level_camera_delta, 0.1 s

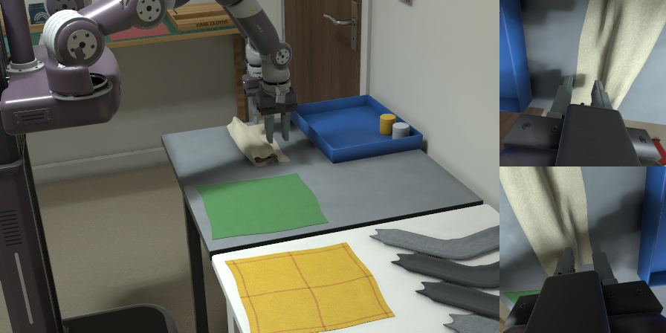R 38 715 1660, -1 100 3, 96 0 26, 31. L 5 716 1794, 2 100 -4, -97 1 -25, 33. Base. Camera 766, -2 43 90, 100 5 0

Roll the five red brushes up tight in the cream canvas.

R500502500 L500501500500500500497
